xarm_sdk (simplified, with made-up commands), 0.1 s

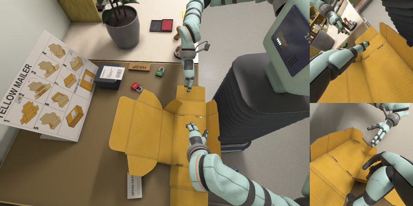R 401 16 111, 2 16 -99, 14 98 16, 40, tips 13 3 97, 13 76 98, 5 36 63. L 419 271 121, 0 0 -100, -3 100 0, 23, tips 61 -72 72, 19 -112 90, 3 -104 102. Base. Camera 520 371 680, 5 -44 -90, -100 4 -7
right.set_servo_cartesian([401.0, 15.8, 111.2, 170.5, -0.2, 171.9])
right.set_gripper_position(420)
right.move_thumb(13.2, 3.4, 97.5)
right.move_index(12.9, 75.6, 98.2)
right.move_middle(5.1, 36.1, 62.7)
left.set_servo_cartesian([418.5, 271.1, 121.1, 179.8, 0.1, -178.1])
left.set_gripper_position(243)
left.move_thumb(60.7, -72.4, 72.2)
left.move_index(18.5, -112.1, 90.0)
left.move_middle(3.0, -104.0, 102.3)
base.move(0.0, 0.0, 0.0)

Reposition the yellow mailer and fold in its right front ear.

right.set_servo_cartesian([401.1, 15.9, 111.2, 170.5, -0.2, 171.9])
right.set_gripper_position(421)
right.move_thumb(13.1, 3.2, 97.4)
right.move_index(12.8, 76.4, 99.1)
right.move_middle(5.1, 36.4, 62.4)
left.set_gripper_position(511)
left.move_thumb(26.8, 1.3, 104.0)
left.move_index(12.9, -92.4, 102.0)
left.move_middle(4.6, -37.2, 66.7)
base.move(-0.1, 0.2, 0.0)
